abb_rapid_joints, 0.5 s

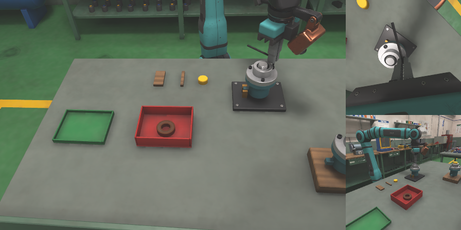R joints -24 -16 111 0 84 -28, 454 176 136, 0 1 -100, -78 62 0, 4. Camera 1178 55 662, -67 -16 -73, -16 98 -7
MoveAbsJ [-23.9,-16.2,111.2,0.5,84.5,-27.5], vmax, fine, tool0;
g_MoveTo 4.3;

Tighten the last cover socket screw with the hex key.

MoveAbsJ [-25.0,-16.0,111.2,-0.6,84.5,42.4], vmax, fine, tool0;
g_MoveTo 0.4;
